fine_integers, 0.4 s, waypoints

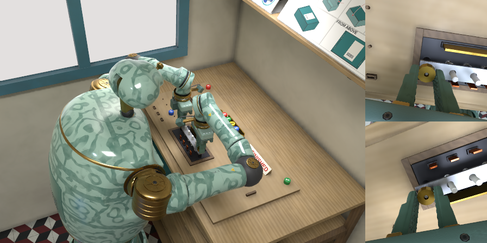R 416 49 71, -1 0 -100, 11 99 0, 23. L 414 222 70, -1 0 -100, -8 -100 0, 22. Base. Camera -89 -834 1080, 33 68 -65, 91 -41 2
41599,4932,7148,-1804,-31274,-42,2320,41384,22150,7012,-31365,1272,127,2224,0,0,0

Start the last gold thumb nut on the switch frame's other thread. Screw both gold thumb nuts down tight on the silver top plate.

41641,5012,6887,-15581,-27177,21,0,41518,22461,6749,-27507,15304,43,32,-3,-1,0
